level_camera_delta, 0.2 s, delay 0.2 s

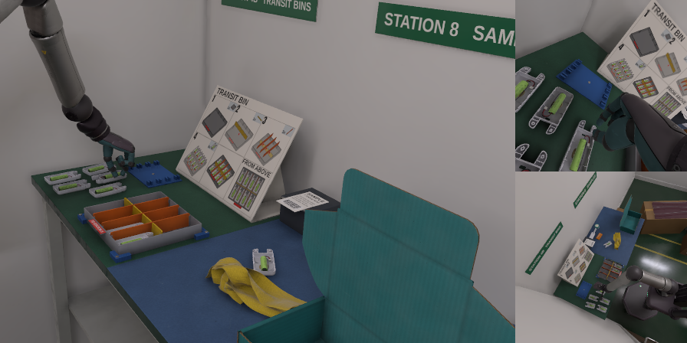R -366 594 1441, -2 100 0, 82 2 57, 0, tips 15 36 124, 16 58 125, 7 44 74, -10 40 66, -22 39 59. Base. Camera 651, 2 37 93, 100 -5 0

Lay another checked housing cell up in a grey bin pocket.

R498522505496499504499t500500500m500500500r500500499l500500500 B500500500
